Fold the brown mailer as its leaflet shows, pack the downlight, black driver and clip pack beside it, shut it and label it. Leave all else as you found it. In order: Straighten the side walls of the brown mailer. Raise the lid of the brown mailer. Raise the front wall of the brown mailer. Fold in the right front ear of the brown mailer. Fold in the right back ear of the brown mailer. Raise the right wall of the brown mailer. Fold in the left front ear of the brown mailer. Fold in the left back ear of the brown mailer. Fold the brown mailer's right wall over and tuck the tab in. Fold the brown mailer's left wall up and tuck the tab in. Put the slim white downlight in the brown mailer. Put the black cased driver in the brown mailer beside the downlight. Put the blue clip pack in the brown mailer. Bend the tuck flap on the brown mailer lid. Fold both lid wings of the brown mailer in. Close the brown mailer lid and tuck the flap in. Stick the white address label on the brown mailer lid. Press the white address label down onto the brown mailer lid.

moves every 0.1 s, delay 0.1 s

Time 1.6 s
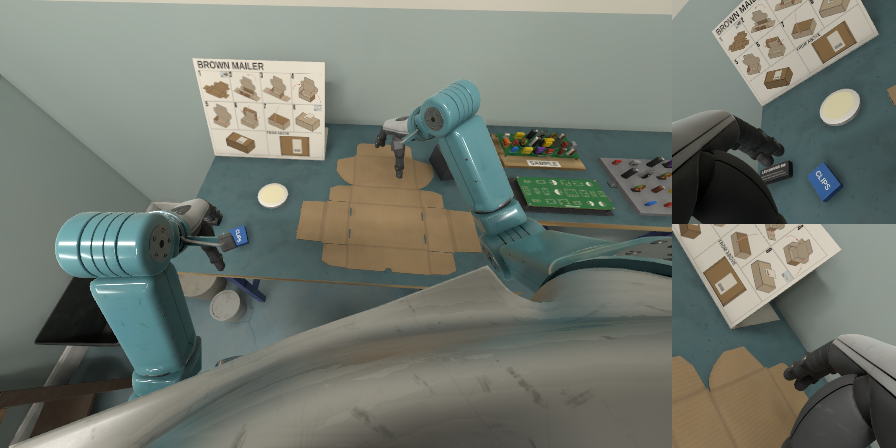C560 R534608360500600500467500595096t515488623i521606624m504606625e581598290 L439604299500600500533500406096t515512623i521394624m504394625e436611232

hold
B497499497
B487497489
B475494477
B463491466
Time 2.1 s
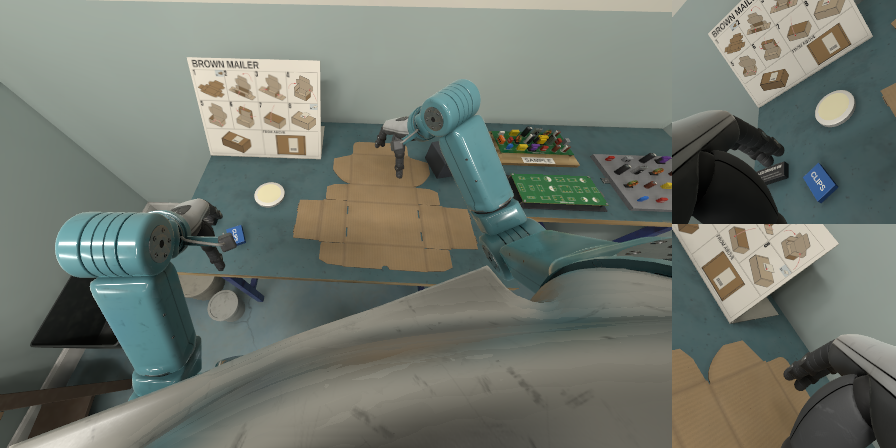C560 R534608360500600500467501595096t515488623i521606624m504606625e581598291 L439605299500600500533500406096t515512623i521394624m504394625e436611231

B453489457
B446487451
B441486447
B439487445
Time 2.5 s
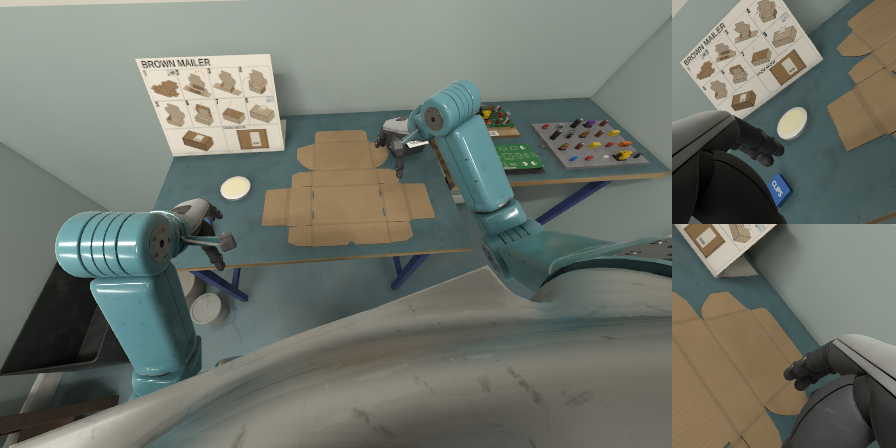C560 R534608360500600500467500595096t515488623i521606624m504606625e578598295 L439604299500600500533500406096t515512623i521394624m504394625e434611233

B439487445
B443488448
B450489453
B458490461
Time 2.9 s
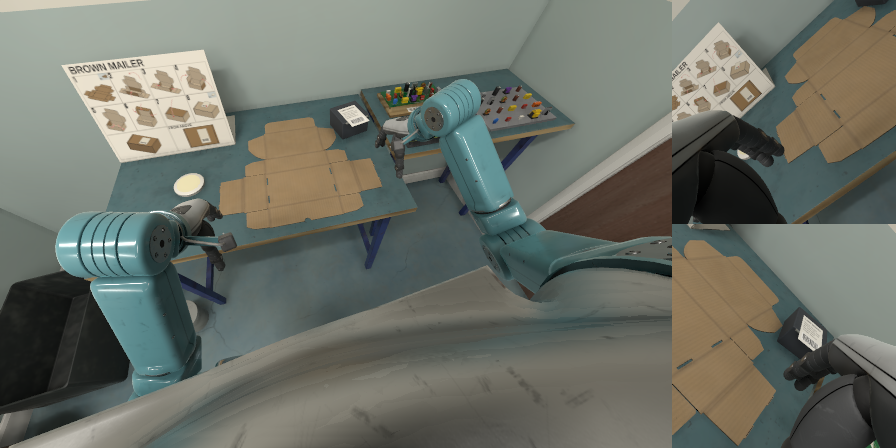C560 R533608360500600500467500594096t515488623i521606624m504606625e578598295 L439604299500600500533500406096t515512623i521394624m504394625e434611233

B468492471
B480495482
B493498492
hold
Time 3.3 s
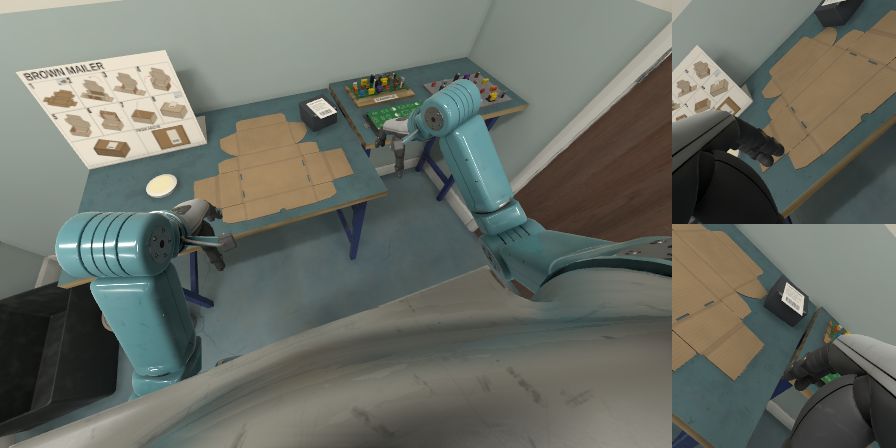C560 R533608360500600500467500594096t515488623i521606624m504606625e580598292 L439604300500600500533500406096t515512623i521394624m504394625e436611232

hold
hold
hold
hold
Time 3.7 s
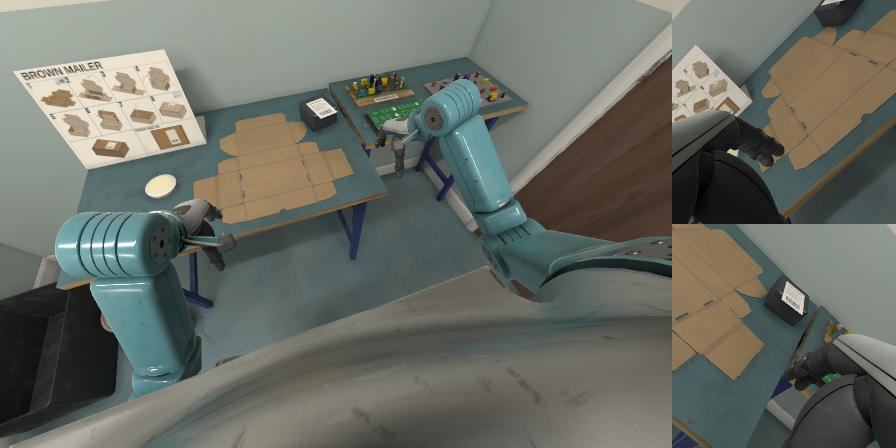C560 R534608360500600500467500595096t515488623i521606624m504606625e581598291 L439604299500600500533500406096t515512623i521394624m504394625e436611232

hold
hold
hold
R490497509500505499500 L493498513499496500500
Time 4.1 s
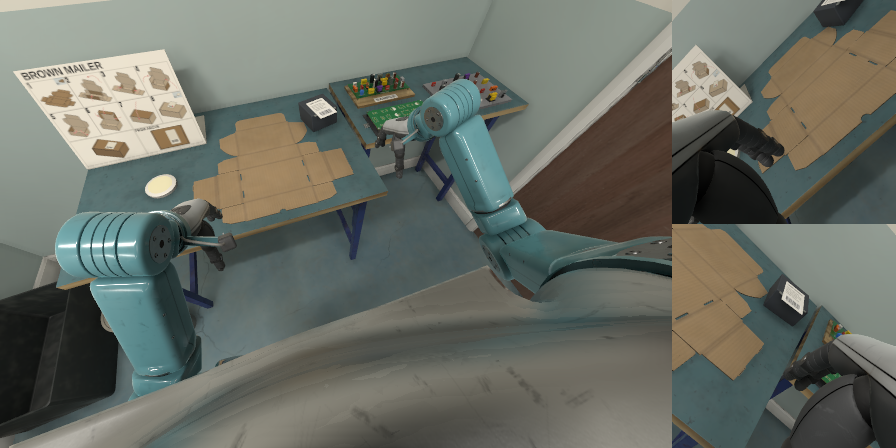C560 R534608360500600500467500595096t515488623i521606624m504606625e581598291 L439604299500600500533500406096t515512623i521394624m504394625e436611232

R480493518499510499500 L485495528498491501500
R470490528498512498500 L477493542498488501500
R465488533499513498500 L473491549498488501500e483479543
R462487535499513498500 L471490552498489501500e479475543
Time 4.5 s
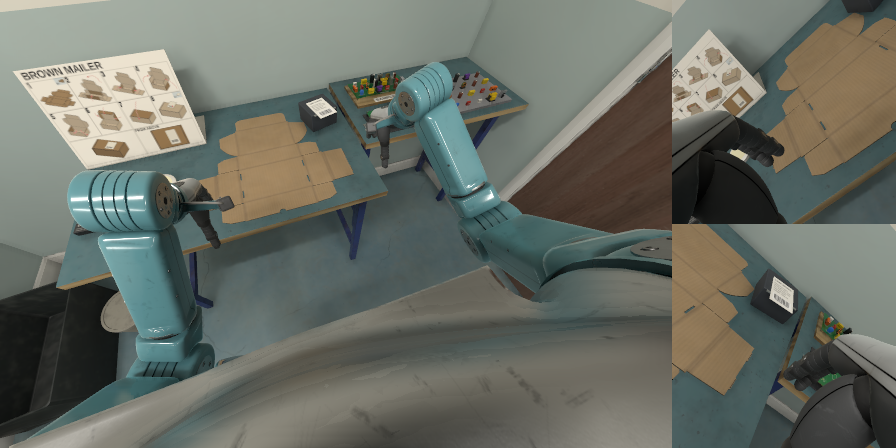C560 R524605369502600498481503598096t515488623i521606624m504606625e572596298 L432602312499600497545498411096t515512623i521394624m504394625e436608242

R461487534499512498500 L470490553499489501500e485472541
R461487534499511498500 L471490553499489501500e490470539
R461487535500511498500e460462526 L471490553499490501500e484465537
R462487535500512498500e460456524 L471490552499489501500e484461535
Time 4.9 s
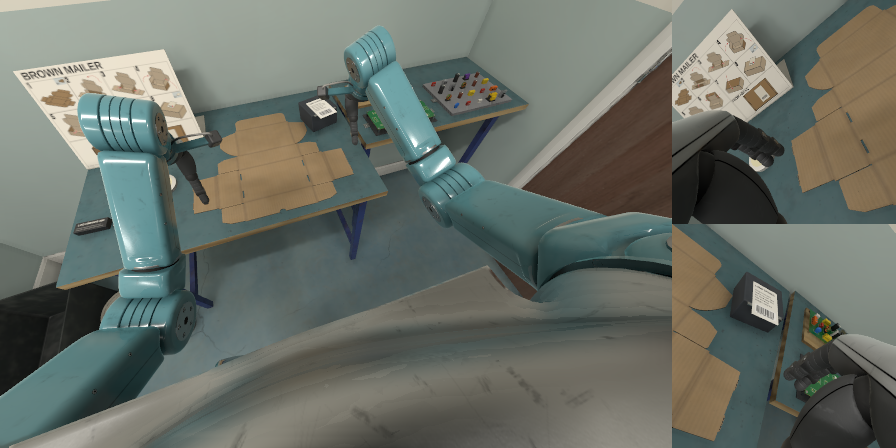C560 R510600381504600495496505600096t515488623i521606624m504606625e552585311 L421598331499600494557495418096t515512623i521394624m504394625e429596260

R464487535500513499500 L472490550499488501500e491458534
R469490529500513499500 L477492542499489501500e493459529
R475492522500511499500 L481494534500490501500e494462523
R485495513500507499500 L487496521500493501500e497474514
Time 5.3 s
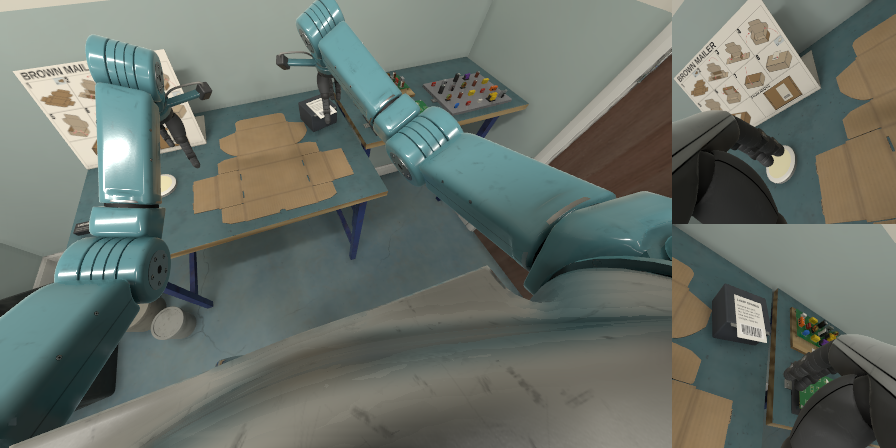C560 R495594396507600493517506598096t515488623i521606624m504606625e533565319 L409594353499599490571493430096t515512623i521394624m504394625e425578274

L495498509
R499501501
hold
hold
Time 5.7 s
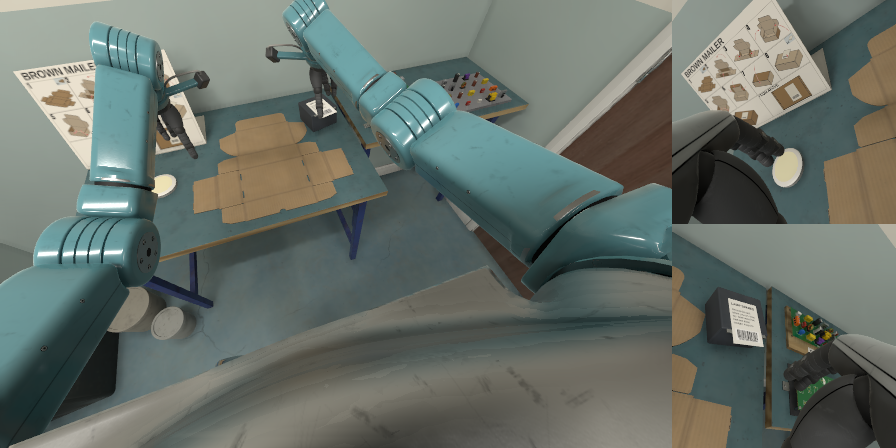C560 R492593398507599492521506598096t515488623i521606624m504606625e526555319 L407594357499599490574494433096t515512623i521394624m504394625e424571278

R500503500 L500503500
R500508501e499510501 L500508500e501510501
R500515501e499520502 L500515501e502518502
R500521501e499528503 L500521501e503525503
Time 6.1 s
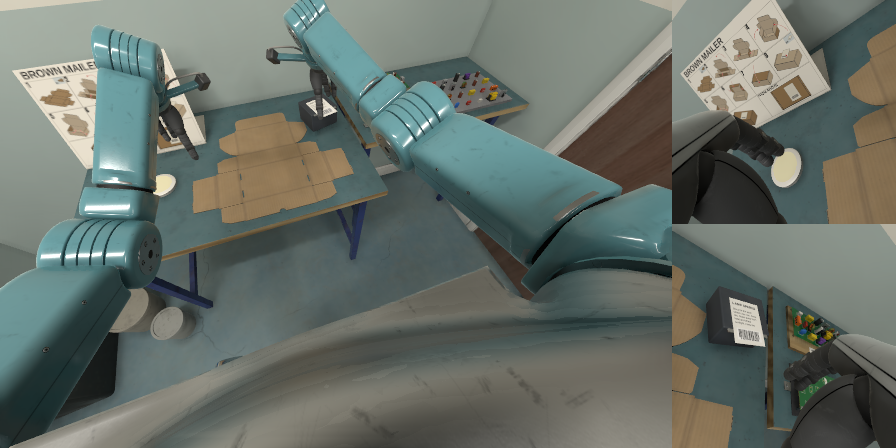C560 R492594398507600493521506598096t515488623i521606624m504606625e526555319 L407594357499600490574494433096t515512623i521394624m504394625e424571278

R500525501e499531502 L500525501e503528502
R500527500e499532502 L500526500e502529502
R499524500e500530503 L500523500e501527503
R500521500e500528504 L500521500e501526503
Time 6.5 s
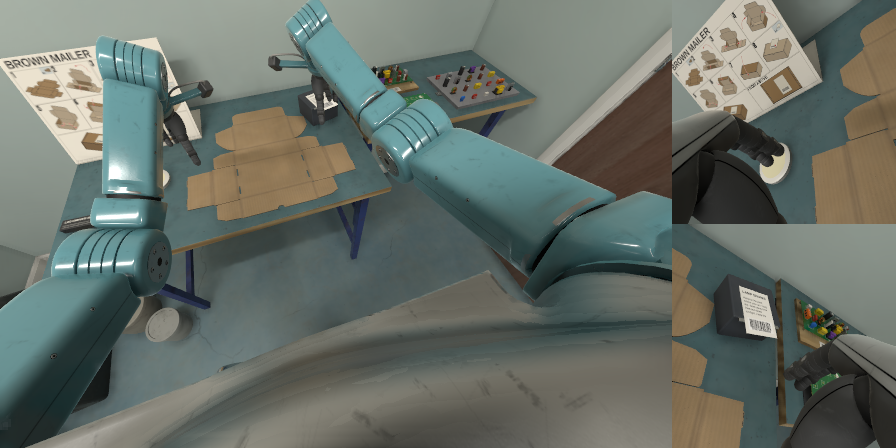C560 R493596396507600493521506598096t515488623i521606624m504606625e527560317 L408596354499599490574494433096t515512623i521394624m504394625e426574275

R500519500499500500500e500527503 L500520500e500524503
R500518500e499527504 L500519500e500524504
R500519500e499529504 L500520500499500500500e500525504
R500522500e500531504 L500521500e501526504
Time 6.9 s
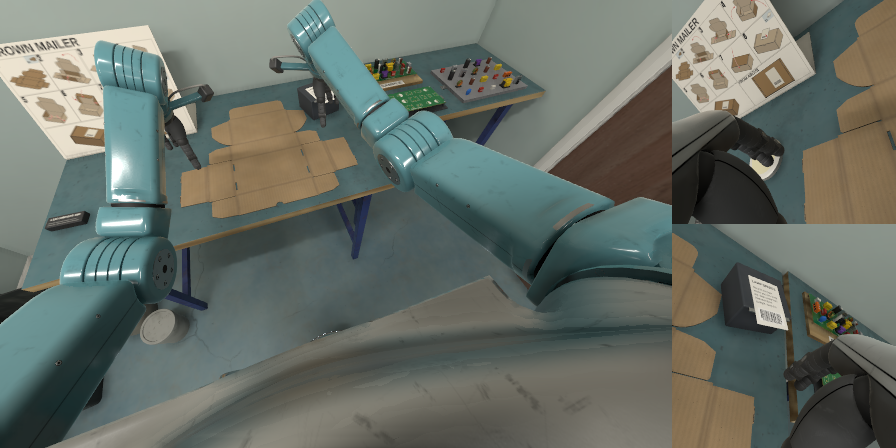C560 R494596393506599492521507598096t515488623i521606624m504606625e528563315 L409596351499599490574494433096t515512623i521394624m504394625e427576273

R500522500e500530504 L500521500e501527504
R500521500e499530503 L500521500e501527503
R500520500e499529503 L500520500e501527504
R500520500e498530503 L500520500e501527504
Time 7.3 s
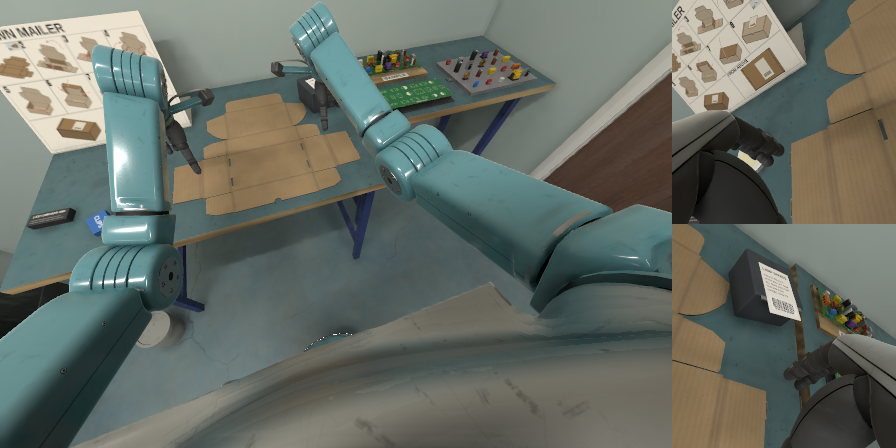C560 R495596389506599492521507598096t515488623i521606624m504606625e529567313 L410596348499599489574493433096t515512623i521394624m504394625e429579271

R500520500e498530504 L500520500e501527504
R500520500e498530503 L500520500e501528504
R500519500e498530503 L500519500e502527505
R500515499e497529504 L500515500e502526506
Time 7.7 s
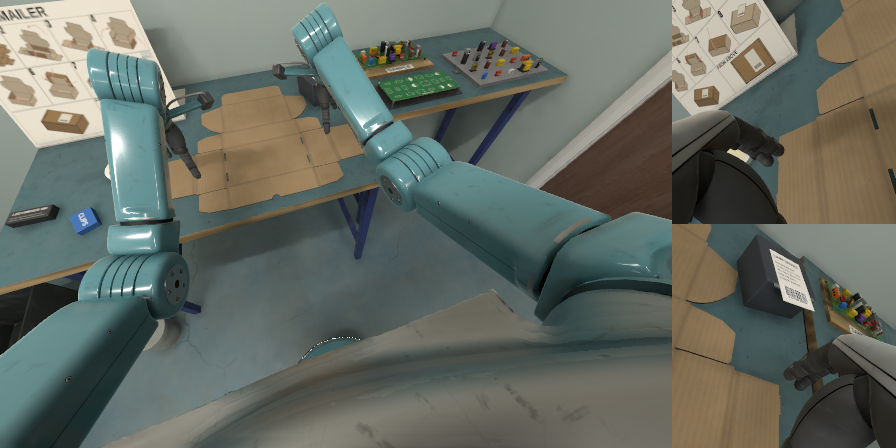C560 R497595385506599492521507598096t515488623i521606624m504606625e530570311 L412595343499599489574493433096t515512623i521394624m504394625e431581269

R500509499501501500500e496523503 L500509500501500500500e503520506
Re496512501 L500503499e503510503
R500499499 L500499499
hold
